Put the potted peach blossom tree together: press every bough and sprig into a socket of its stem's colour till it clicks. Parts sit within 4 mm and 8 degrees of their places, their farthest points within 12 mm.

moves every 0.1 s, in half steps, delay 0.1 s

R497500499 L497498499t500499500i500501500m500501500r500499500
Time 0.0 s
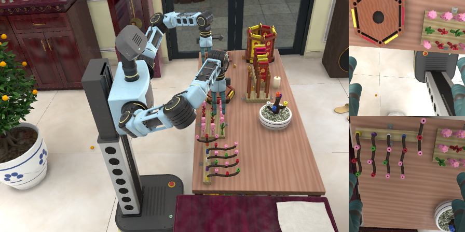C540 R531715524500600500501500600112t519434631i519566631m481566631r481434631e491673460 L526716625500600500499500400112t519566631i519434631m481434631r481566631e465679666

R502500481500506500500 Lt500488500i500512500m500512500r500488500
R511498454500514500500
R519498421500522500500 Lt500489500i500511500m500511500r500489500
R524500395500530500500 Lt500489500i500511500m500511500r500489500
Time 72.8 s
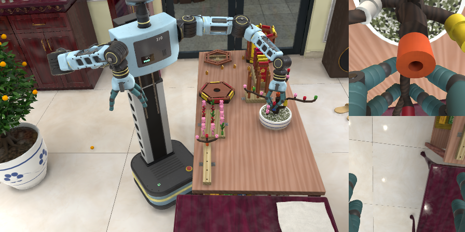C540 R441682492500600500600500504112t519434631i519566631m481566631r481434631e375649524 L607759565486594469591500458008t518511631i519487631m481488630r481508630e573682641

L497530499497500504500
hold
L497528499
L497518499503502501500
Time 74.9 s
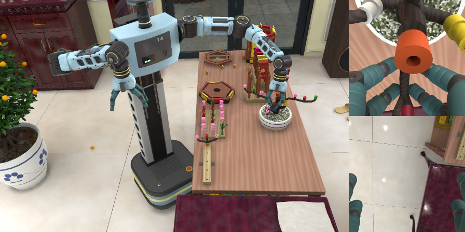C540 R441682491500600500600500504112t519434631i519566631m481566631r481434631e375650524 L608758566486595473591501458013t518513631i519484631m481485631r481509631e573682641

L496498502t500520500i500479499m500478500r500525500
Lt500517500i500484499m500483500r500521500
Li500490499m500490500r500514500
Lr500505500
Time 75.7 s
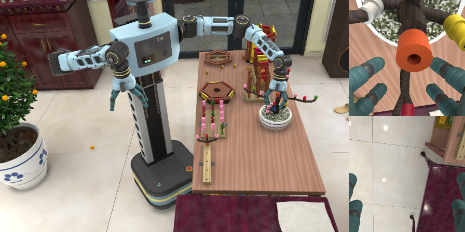C540 R441683491500600500600500504112t519434631i519566631m481566631r481434631e375650524 L608757566486595473591501458050t518533631i519467631m481467631r481533631e574681642

L511404523
L509390522
Re502500499 L507388519e499466521
L503400512
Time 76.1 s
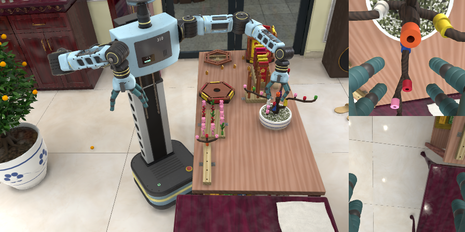C540 R441682491500600500600500504112t519434631i519566631m481566631r481434631e375650524 L609743569486595473591501458050t518533631i519467631m481467631r481533631e573677647

L501420506
L500446504
L499470503
hold
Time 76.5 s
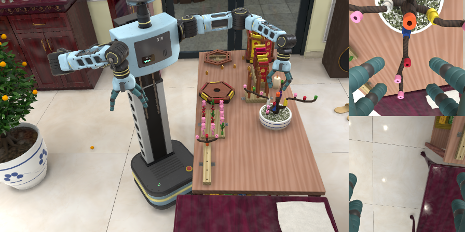C540 R441683491500600500600500504112t519434631i519566631m481566631r481434631e375650524 L610731570486595473591501458050t518533631i519467631m481467631r481533631e573674648

hold
L496496502
hold
hold
hold
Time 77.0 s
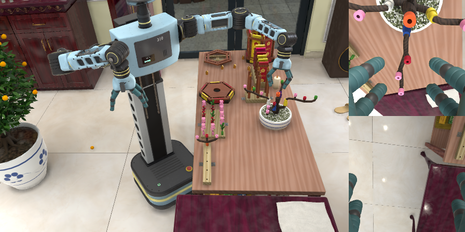C540 R441683491500600500600500504112t519434631i519566631m481566631r481434631e375650524 L610730570486595473591501458050t518533631i519467631m481467631r481533631e573674648

R498492501e504492498 L498490501e500492496
R498476501e504478498 L498476501e500476496
R498458501e504460498 L498458501e500460496
R496442502e504446500 L496442502e500448496
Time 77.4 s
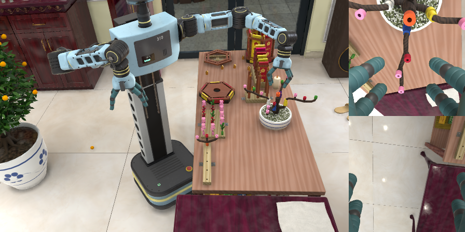C540 R442680491500600500600500504112t519434631i519566631m481566631r481434631e375648524 L610728570486595473591501458050t518533631i519467631m481467631r481533631e573673648

R497436504e504442500 L496434502e500444496
R497438504e504442500 L496436502e500444496
R496442502e504446498 L498442501e500446496
R498444501e504446498 L498444501e500446496
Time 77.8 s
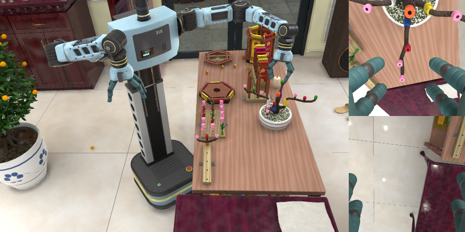C540 R441669491500600500600500504112t519434631i519566631m481566631r481434631e376638524 L610717570486595473591501458050t518533631i519467631m481467631r481533631e573662648

R498444501e504446498 L498444501e500446496
R498446501e502446499 L498446501e501446497
R496446502e502446499 L497446504e501446497
R496452502e499448498 L497450504e501448497
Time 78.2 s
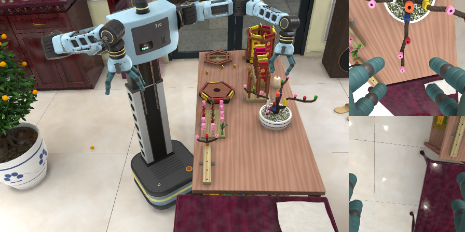C540 R441661491500600500600500504112t519434631i519566631m481566631r481434631e376629524 L610708570486595473591501458050t518533631i519467631m481467631r481533631e573653648

R496466502e499456498 L496462502e500454496
hold
hold
hold
